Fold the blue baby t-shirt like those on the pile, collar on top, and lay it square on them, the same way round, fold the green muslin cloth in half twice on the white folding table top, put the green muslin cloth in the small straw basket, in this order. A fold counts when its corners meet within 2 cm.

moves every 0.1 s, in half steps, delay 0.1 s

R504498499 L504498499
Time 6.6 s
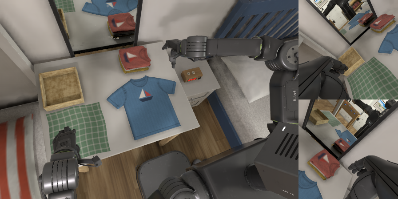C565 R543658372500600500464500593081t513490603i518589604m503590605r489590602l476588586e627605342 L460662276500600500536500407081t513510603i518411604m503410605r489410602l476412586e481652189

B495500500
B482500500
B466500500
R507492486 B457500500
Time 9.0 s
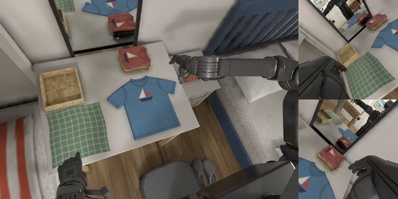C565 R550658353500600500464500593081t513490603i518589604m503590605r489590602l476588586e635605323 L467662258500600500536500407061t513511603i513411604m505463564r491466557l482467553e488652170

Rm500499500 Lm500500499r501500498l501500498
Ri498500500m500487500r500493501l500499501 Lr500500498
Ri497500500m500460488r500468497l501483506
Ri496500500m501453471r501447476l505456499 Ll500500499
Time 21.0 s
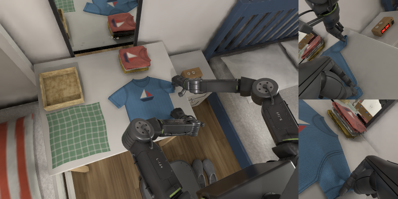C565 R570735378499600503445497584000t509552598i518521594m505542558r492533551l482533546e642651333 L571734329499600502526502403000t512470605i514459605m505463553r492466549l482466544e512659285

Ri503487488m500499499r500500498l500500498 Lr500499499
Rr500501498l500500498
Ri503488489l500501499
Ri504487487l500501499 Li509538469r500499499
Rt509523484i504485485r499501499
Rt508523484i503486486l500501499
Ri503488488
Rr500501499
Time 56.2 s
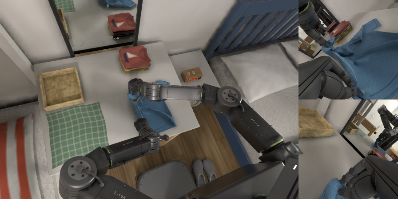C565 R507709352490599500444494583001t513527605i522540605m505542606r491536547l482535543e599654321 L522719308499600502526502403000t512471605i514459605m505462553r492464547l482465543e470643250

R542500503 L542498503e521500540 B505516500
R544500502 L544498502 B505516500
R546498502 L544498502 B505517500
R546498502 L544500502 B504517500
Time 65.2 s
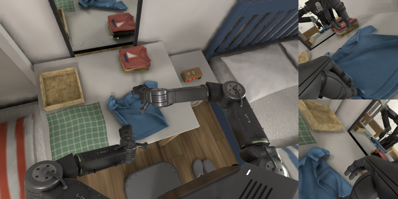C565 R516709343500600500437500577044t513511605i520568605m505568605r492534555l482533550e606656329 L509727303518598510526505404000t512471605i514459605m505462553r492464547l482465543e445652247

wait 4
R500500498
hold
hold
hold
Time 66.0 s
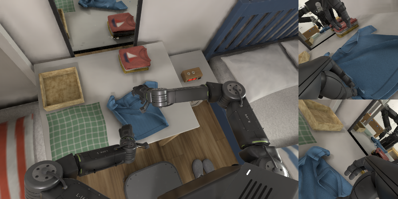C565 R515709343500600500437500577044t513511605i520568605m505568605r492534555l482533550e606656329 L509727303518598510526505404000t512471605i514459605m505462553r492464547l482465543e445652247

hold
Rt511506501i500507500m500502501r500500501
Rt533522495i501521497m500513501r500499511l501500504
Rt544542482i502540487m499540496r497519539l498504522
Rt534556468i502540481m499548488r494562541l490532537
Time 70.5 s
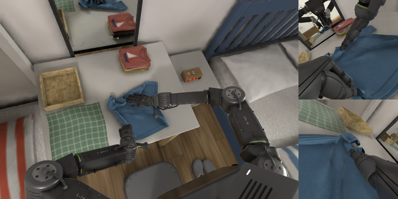C565 R519736340493599490411498546025t547587562i522620582m504628586r485622582l466603572e613664327 L509727303518598510526505404000t512471605i514459605m505462553r492464547l482465543e445652247

R466478524503518497500
R465482524503516497500
R467484528503516495500
R465488528503516495500
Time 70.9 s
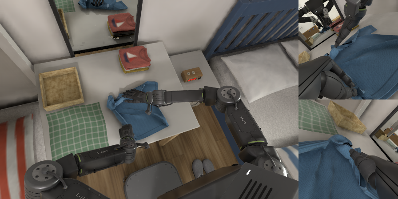C565 R513733345494600492416499554025t547587562i522620582m504628586r485622582l466603572e607663327 L509727303518598510526505404000t512471605i514459605m505462553r492464547l482465543e445652247

R465488528503518495500
R465494528503518497500
R466498530506518499500
R467506528506516499500
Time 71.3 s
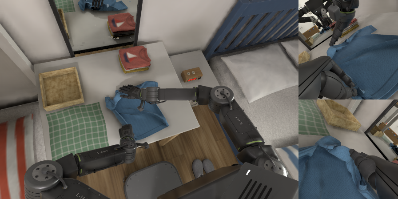C565 R507731350496600494422501562025t547587562i522620582m504628586r485622582l466603572e599663326 L509727303518598510526505404000t512471605i514459605m505462553r492464547l482465543e445652247

R467512528506516499500
R469516527506516499500
R471520527506516501500
R471520527504514501500
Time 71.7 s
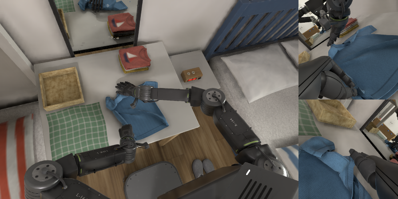C565 R501733355497600497428500569025t547587562i522620582m504628586r485622582l466603572e590664323 L509727303518598510526505404000t512471605i514459605m505462553r492464547l482465543e445652247

R472518529502512502500
R476514528502510500500
R479512525
R484508520502504502500e458516470
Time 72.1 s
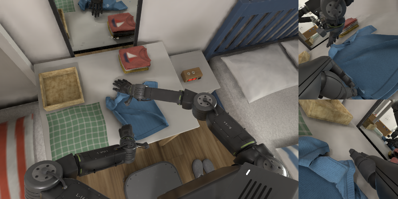C565 R496737360497600498433500574025t547587562i522620582m504628586r485622582l466603572e581667319 L509727303518598510526505404000t512471605i514459605m505462553r492464547l482465543e445652247

R491504514502504502500e470520476
R498502509e482514484
hold
R502500500
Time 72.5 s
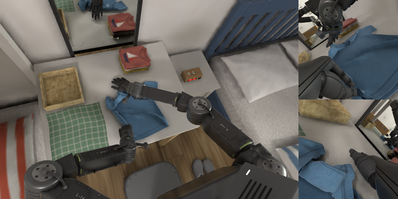C565 R494738363497600499435499576025t547587562i522620582m504628586r485622582l466603572e576669315 L509727303518598510526505404000t512471605i514459605m505462553r492464547l482465543e445651247

hold
hold
hold
R503488497
R503478497
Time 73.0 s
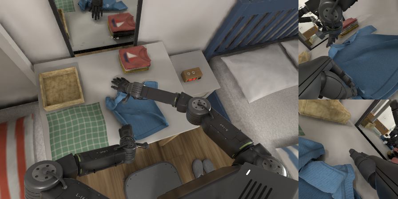C565 R494738363497600499435499576025t547587562i522620582m504628586r485622582l466603572e575669314 L509727303518598510526505404000t512471605i514459605m505462553r492464547l482465543e445651247

R505462495
R506450492
R511438485500498500500
R517432476
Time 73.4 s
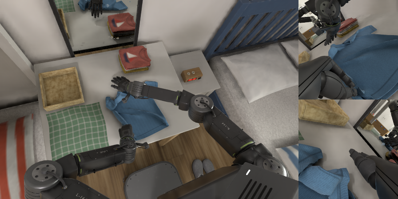C565 R494733362497600499435498576025t547587562i522620582m504628586r485622582l466603572e578667317 L509727303518598510526505404000t512471605i514459605m505462553r492464547l482465543e445651247

R528438461498496500500
R538452448496494501500
R547470438496492501500
R550480433494488499500
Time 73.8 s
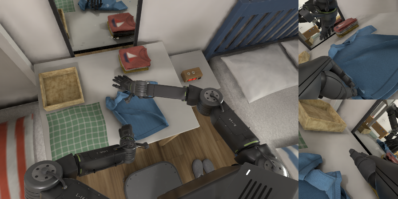C565 R498723357496600499433498574025t547587562i522620582m504628586r485622582l466603572e587662323 L509727303518598510526505404000t512471605i514459605m505462553r492464547l482465543e445651247

R552488431494486499500
R552492431494486499500
R552500431494486499500
R552506431494486499500
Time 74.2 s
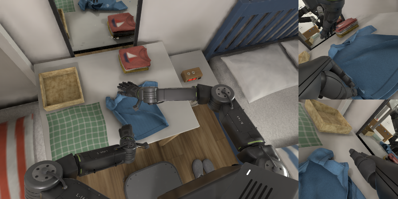C565 R506721346496600497428499570025t547587562i522620582m504628586r485622582l466603572e599660327 L509727303518598510526505404000t512471605i514459605m505462553r492464547l482465543e445651247

R552516431494484499500
R550526433493484497500
R543538437495486497500
R536548441496490499500
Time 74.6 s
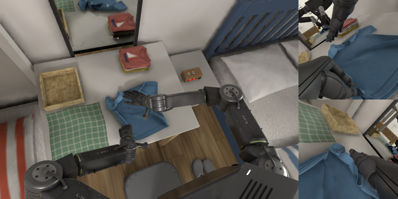C565 R514722335497600494423501563025t547587562i522620582m504628586r485622582l466603572e608662328 L509727303518598510526505404000t512471605i514459605m505462553r492464547l482465543e445651247

R526560451
R519568465
R510556490
R500538510
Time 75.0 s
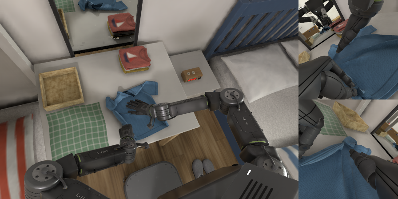C565 R519732327497600492420503560025t547587562i522620582m504628586r485622582l466603572e612667326 L509727303518598510526505404000t512471605i514459605m505462553r492464547l482465543e445651247

R496518526
R493510530
R493506532
R491504535
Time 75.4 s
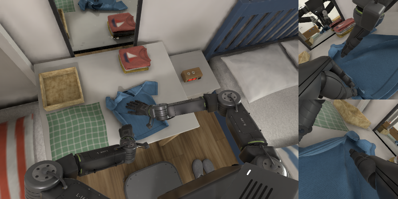C565 R519737329498600492420503560025t547587562i522620582m504628586r485622582l466603572e611669325 L509727303518598510526505404000t512471605i514459605m505462553r492464547l482465543e445651247

R491502535502502500500
R490500535502504500500
R489498533502506502500
R489498533502508502500
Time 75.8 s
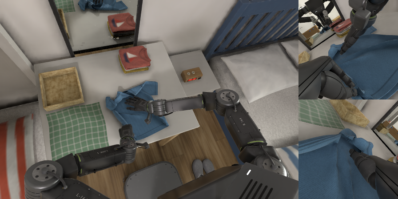C565 R517738336498600492421503561025t547587562i522620582m504628586r485622582l466603572e608668325 L509727303518598510526505404000t512471605i514459605m505462553r492464547l482465543e445651247

R489498533504508501500
R489500533504508501500
R489500533504506501500
R489500533502506502500
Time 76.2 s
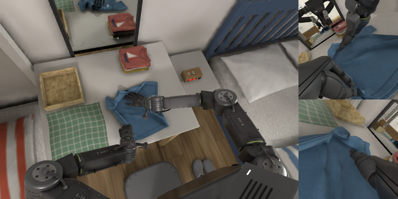C565 R515738342497600493423502564025t547587562i522620582m504628586r485622582l466603572e606668325 L509727303518598510526505404000t512471605i514459605m505462553r492464547l482465543e445651247

R491498533502506502500
R491498533502506502500
R489498533502506502500
R489500533502506500500
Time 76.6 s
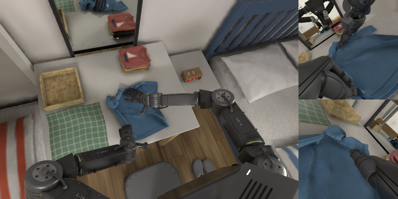C565 R513738347496600495425501567025t547587562i522620582m504628586r485622582l466603572e603668325 L509727303518598510526505404000t512471605i514459605m505462553r492464547l482465543e445651247

R489500533502506500500
R489500533502504502500
R491500533502504502500
R491500533502504502500
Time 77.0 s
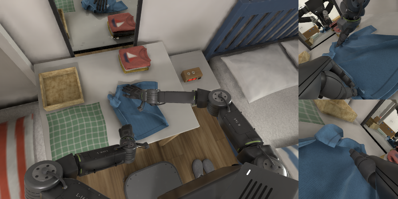C565 R510738353496600495428500569025t547587562i522620582m504628586r485622582l466603572e599668324 L509727303518598510526505404000t512471605i514459605m505462553r492464547l482465543e445651247

R491498533502504502500
R491498535502506502500
R491498533
R491500533502504502500
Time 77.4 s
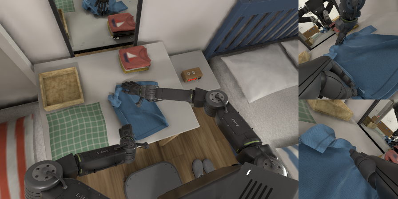C565 R509738358496600496429499570025t547587562i522620582m504628586r485622582l466603572e595668323 L509727303518598510526505404000t512471605i514459605m505462553r492464547l482465543e445651247

R492500528502504502500
R494500526
R496498519502504500500
R497498515
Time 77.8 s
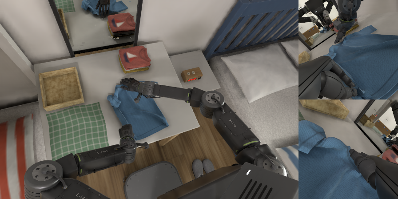C565 R507739365495600497431499572025t547587562i522620582m504628586r485622582l466603572e590668322 L509727303518598510526505404000t512471605i514459605m505462553r492464547l482465543e445651247

hold
hold
hold
hold
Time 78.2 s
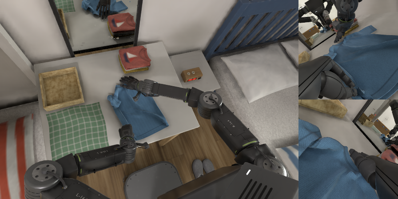C565 R506739367495600498432498573025t547587562i522620582m504628586r485622582l466603572e588668321 L509727303518598510526505404000t512471605i514459605m505462553r492464547l482465543e445651247

R503490497502500500500
R503478495
R503462493503502497500
R502450489503504495500
R503436485503504493500
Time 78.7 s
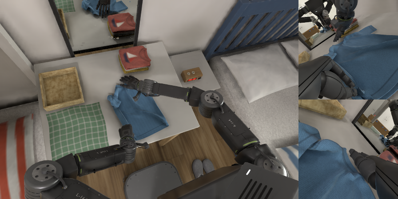C565 R506736366496600499432498573025t547587562i522620582m504628586r485622582l466603572e590667322 L509727303518598510526505404000t512471605i514459605m505462553r492464547l482465543e445651247

R504426481501504494500
R503418477501504496500
R502418471502506498500
R500420465
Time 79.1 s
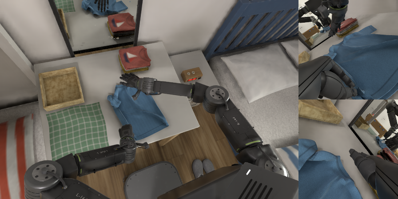C565 R506727364499600500433499575025t547587562i522620582m504628586r485622582l466603572e592660325 L509727303518598510526505404000t512471605i514459605m505462553r492464547l482465543e445651247

R497424460500504500500
R495434460498504500500
R496444462
R496458466
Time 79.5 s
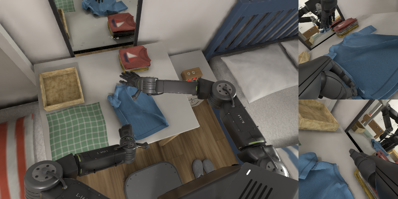C565 R506714359499600501436498577025t547587562i522620582m504628586r485622582l466603572e595653327 L509727303518598510526505404000t512471605i514459605m505462553r492464547l482465543e445651247

R498468474
R500482484
R500490492
R502496498500502500500
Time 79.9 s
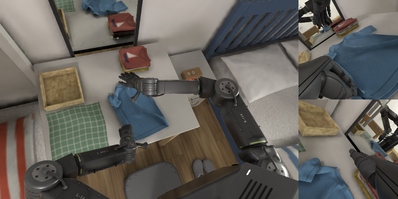C565 R505706353499600501436499577025t547587562i522620582m504628586r485622582l466603572e595650328 L509727303518598510526505404000t512471605i514459605m505462553r492464547l482465543e445651247

hold
hold
R502498498500500500500
Rt503499501i500499501
Rt516484510i499492508m500495505r500493507l500499501
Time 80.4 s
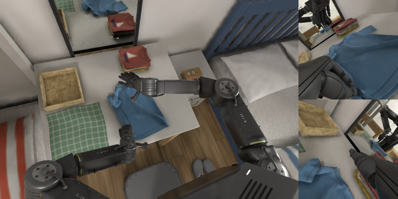C565 R505706353499600501437499578025t547587562i522620582m504628586r485622582l466603572e595650328 L509727303518598510526505404000t512471605i514459605m505462553r492464547l482465543e445651247

Rt518460525i499485514m501483513r502461519l502482513
Rt500436537i498478518m501473517r505424505l510447512
Rt464423534i498478515m501468514r506423472l515433487
Rt451438519i499483510m501477507r504451458l512450467
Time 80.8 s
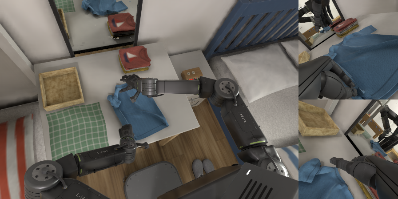C565 R505706353500600500437499578044t564553585i521607595m504613598r487582601l470583585e595650328 L509727303518598510526505404000t512471605i514459605m505462553r492464547l482465543e445651247

Rt463463505l509480469
Rt483482497
Rt491493498r500499495l502500495
R500500498t495506500i500496501m500494500r500500496l501500496
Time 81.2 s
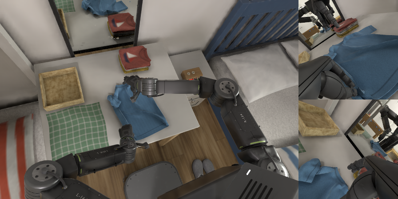C565 R505706353500600500437499578081t517491604i520588605m505590605r491534559l482532554e595650328 L509727303518598510526505404000t512471605i514459605m505462553r492464547l482465543e445651247

R493500497500498502500t496513501i500490501m500488500
R485502497501496506500t499512501i500489500m500488500
R477504497500492508500m500488500
R466510495501490512500t500505500i500493499m500490500
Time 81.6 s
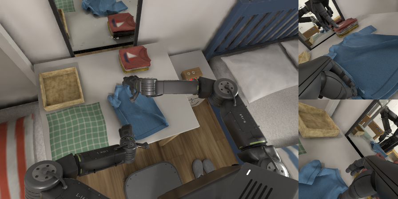C565 R503706353498600501436498577063t513501605i520576606m505578605r491534556l482532550e594650328 L509727303518598510526505404000t512471605i514459605m505462553r492464547l482465543e445651247

R460514495501488514500i500496500m500495500
R454520496504486518500t500502498i500495500m500496500
R452522497504484518500t500496500i500498500
R454526496504484518500t500506500i500494500m500494499r500500499l500501499
